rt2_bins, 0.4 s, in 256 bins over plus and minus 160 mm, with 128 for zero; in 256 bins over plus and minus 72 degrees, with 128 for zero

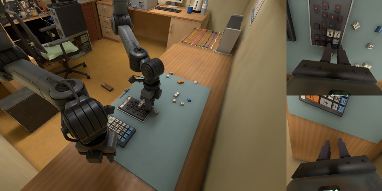R 348 -270 100, 0 0 -100, 87 49 0, 28. L 341 33 46, 0 0 -100, 0 100 0, 22. Base. Camera 526 -348 537, -36 61 -71, 85 52 2

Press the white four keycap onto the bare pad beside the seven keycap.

0 128 128 128 128 128 128 179 132 128 140 128 128 124 195 128 128 128
